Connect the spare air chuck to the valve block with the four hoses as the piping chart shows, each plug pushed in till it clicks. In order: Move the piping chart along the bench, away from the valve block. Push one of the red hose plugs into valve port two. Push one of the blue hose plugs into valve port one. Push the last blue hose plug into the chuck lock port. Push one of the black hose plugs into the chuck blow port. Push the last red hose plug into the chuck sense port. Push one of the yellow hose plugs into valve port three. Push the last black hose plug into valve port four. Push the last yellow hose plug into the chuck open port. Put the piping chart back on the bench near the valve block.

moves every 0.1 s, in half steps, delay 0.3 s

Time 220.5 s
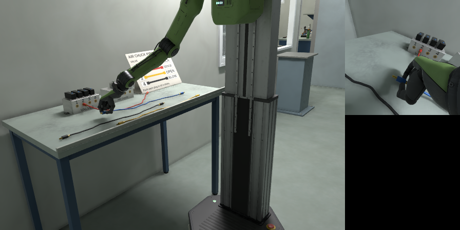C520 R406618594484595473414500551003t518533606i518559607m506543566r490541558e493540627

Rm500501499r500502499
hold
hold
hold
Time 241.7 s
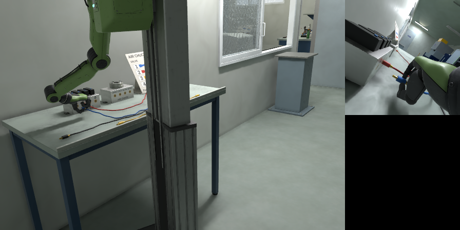C520 R377617609522591534564460565004t518533606i519558607m506545563r490543556e412544579

R499500499
hold
hold
hold
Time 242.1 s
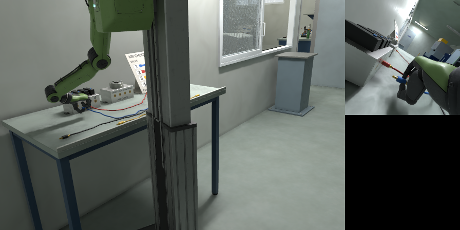C520 R377617609522591534564460565004t517533606i519558607m506545563r490543556e412544579

hold
hold
hold
hold
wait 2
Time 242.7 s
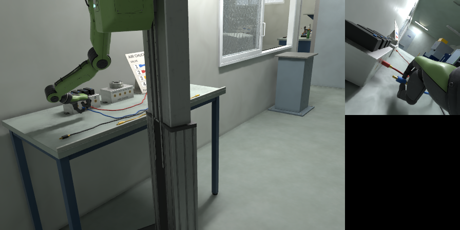C520 R377617609522591535564460565004t517533606i519558607m506545563r490543556e412544579

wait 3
R491500505501506499500
R483500511504512499500
R477498516503510500500
R480498516500504500500
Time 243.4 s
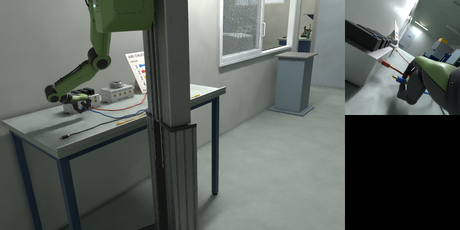C520 R377617609522591535564460565004t517533606i519558607m506545563r490543556e412544579

R481498518
R483500516499500501500
R480500516497500503500
R481500515t501501499i500497499
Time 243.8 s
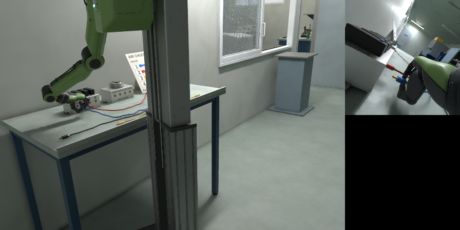C520 R373617612524591534568459561004t517533606i519558607m506545563r490543556e406543577

R484500512499500501500
R491500508499500501500
R493500507
R494498505
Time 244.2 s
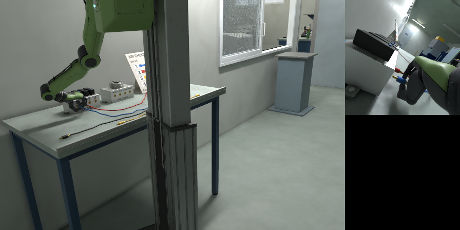C520 R370617615523592533568461561004t517533606i518558607m506545563r490543556e401542576

R493498504499500501500
R493500504
R494500505t500504499i501495498
R494500505t501505498i501494497
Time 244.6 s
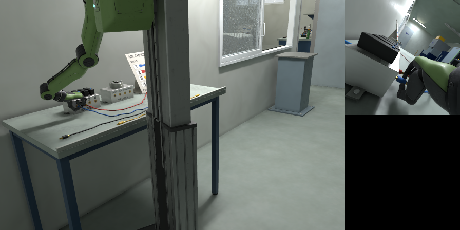C520 R368617617523592532569462562004t517533606i518559607m506545563r490543556e399541576

Rt501506498i501493497
Rt502507497i502492496
Rt502508496i502491496
Rt502509496i502491495
